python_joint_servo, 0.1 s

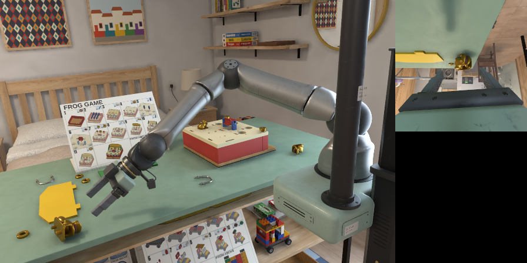R joints -26 68 58 93 44 -19 75, 312 683 79, 8 81 -57, -100 3 -9, 88. Torso joints 504. Base. Camera -511 751 502, 86 -42 -29, -46 -88 -7
arm.servo_j([-0.450, 1.190, 1.019, 1.626, 0.760, -0.326, 1.312])
arm.gripper.move(0.088)
torso.move(0.504)
base.move(0.000, 0.000, 0.000)

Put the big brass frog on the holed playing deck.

arm.servo_j([-0.459, 1.260, 1.052, 1.595, 0.714, -0.346, 1.332])
